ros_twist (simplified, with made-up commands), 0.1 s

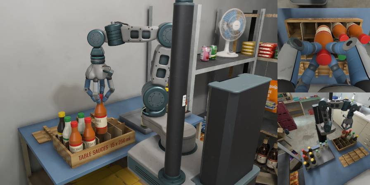R 368 180 265, 0 0 -100, 70 71 0, 18, tips 0 -18 155, 19 0 156, 0 19 156, -19 0 156. Base. Camera -469 641 613, 73 -60 -32, -63 -78 1

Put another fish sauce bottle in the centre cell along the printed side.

twist: {linear: {x: 0.002, y: -0.006, z: -0.048}, angular: {x: 0.03, y: -0.01, z: 0.00}}
gripper: {position: 0.003}
thumb: {thumb_x: 0.000, thumb_y: 0.000, thumb_z: 0.000}
index: {index_x: 0.000, index_y: 0.000, index_z: 0.000}
middle: {middle_x: 0.000, middle_y: 0.000, middle_z: 0.000}
ring: {ring_x: 0.000, ring_y: 0.000, ring_z: 0.000}
cmd_vel: {linear: {x: 0.000, y: 0.000}, angular: {z: 0.00}}
